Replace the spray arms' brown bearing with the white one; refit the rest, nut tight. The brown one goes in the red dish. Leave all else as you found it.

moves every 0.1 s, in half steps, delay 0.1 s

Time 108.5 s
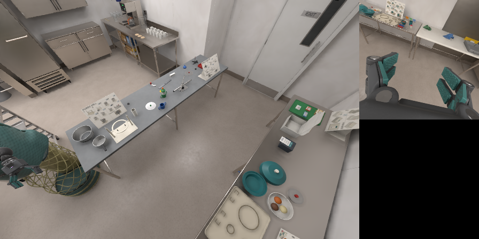C555 R253712280565553445435500424100e124633251

R500500502 B576503546
B576503547
B575503547
B576504548
B577504548
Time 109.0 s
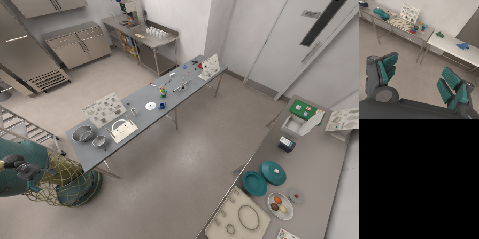C555 R286712277573553458450500414100e164633225

B577503545
B576503545
B575504547
B575504547
B574503544
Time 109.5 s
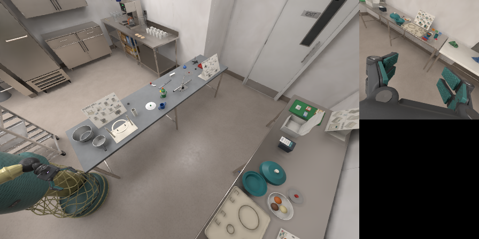C555 R319711281580553472467500406100e209633208

B574503544
B574504545
B573504545
B570503542
B570503541
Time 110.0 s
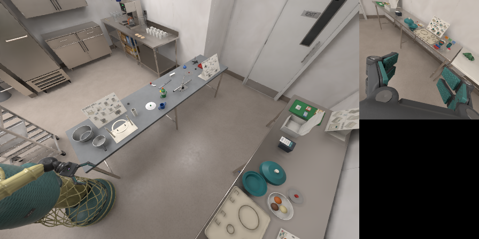C555 R351712290583553486483500401100e255633198

B568503541
B567503540
B564503537
B562502536
B561502535
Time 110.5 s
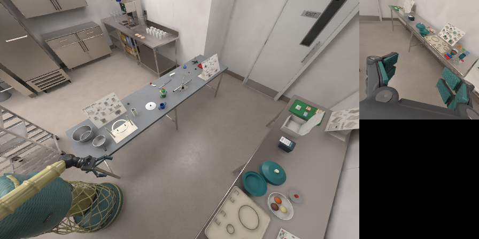C555 R378712303585553500499500400100e298633197

B559502535
B556502533
B554502531
R498498500 B552502530
B549501528
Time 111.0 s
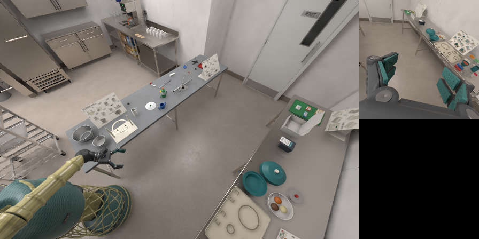C555 R399712317584553511513500401100e334633201

B546501526
B544501526
B541501524
B538501522
B535501520
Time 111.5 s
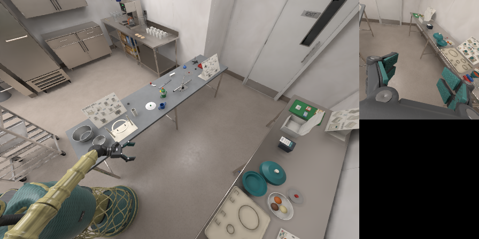C555 R414712330582553520524500403100e362633208

B532500518
R498498498 B529500516
B525500515
B523500514
B519500512
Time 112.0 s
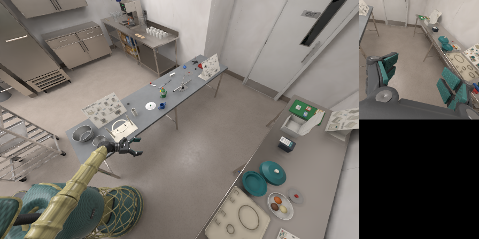C555 R424712339581553526530500405100e381633214

B516500510
R498500500 B513500509
B509500507
B505500505
hold
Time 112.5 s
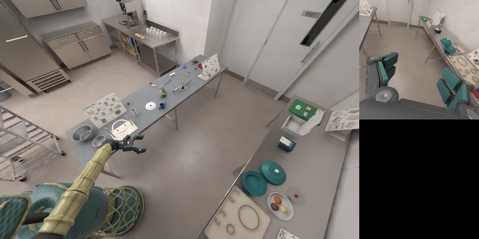C555 R429712344580553528534500406100e389633217

hold
hold
hold
hold
B501500501
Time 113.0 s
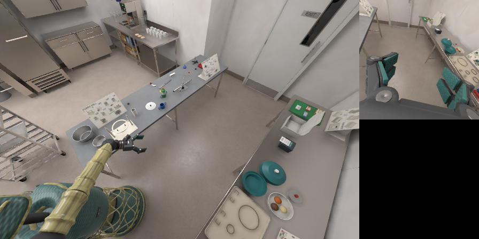C555 R429712344580553529534500406100e390633218

B507500506
B514500515
B522500523
B530501530
R500500502 B538501538
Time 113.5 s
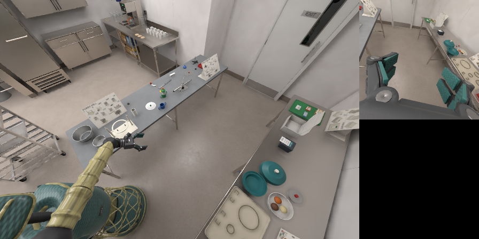C555 R429712350578553532538500408100e396633222

B544502544
R502502502 B550502551
R500502504 B556503556
B561503563
B564504566
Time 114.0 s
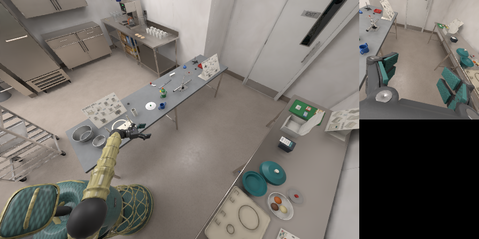C555 R430711376571553546554500416100e422633244

B567504570
B570504572
B571505573
R498500502 B571505574
B569505571
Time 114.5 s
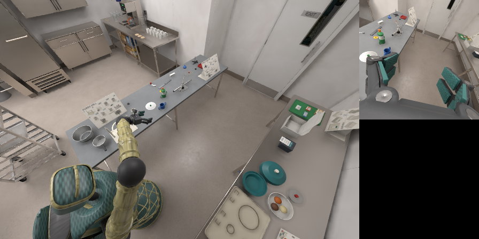C555 R424711412556553563575500434100e451633283

B568505570
B565504565
B562504562
B556503558
B551503552
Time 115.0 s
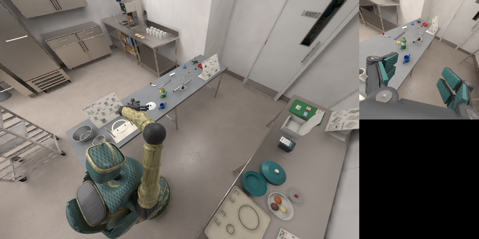C555 R409712446538553576589500455100e468633327

B545503547
R500500498 B539502540
B531502531
B523501524
R498496494 B516501514
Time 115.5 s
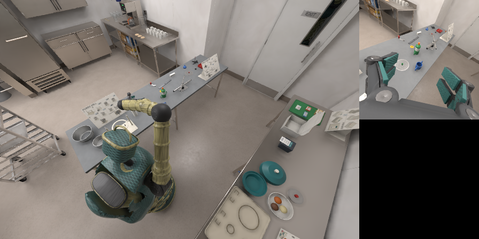C555 R394712465524553581596500471100e472633358

R502496496 B508501507
B503501502
B503501501
B506501501
B510501500
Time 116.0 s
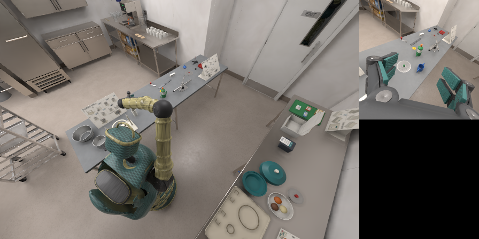C555 R393711468523553582596500473100e474633363

B513501498
B517501496
B520501494
B523500492
B527500490
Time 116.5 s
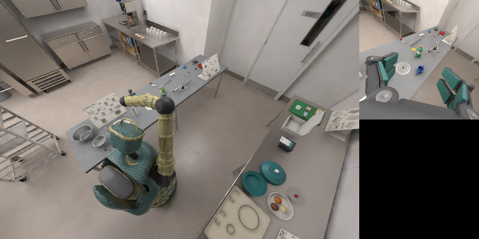C555 R396711475522553582597500474100e478633371

B531500490
B534500489
B537500488
B540499487
B542499487
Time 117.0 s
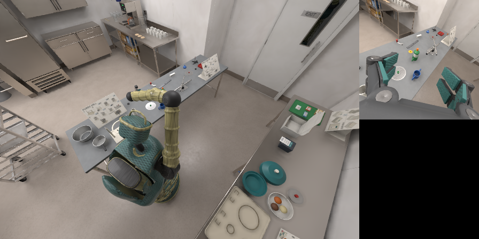C555 R407712490523553581596500472100e488633385

B545499488
B548499488
B551499489
B554498489
B555498489
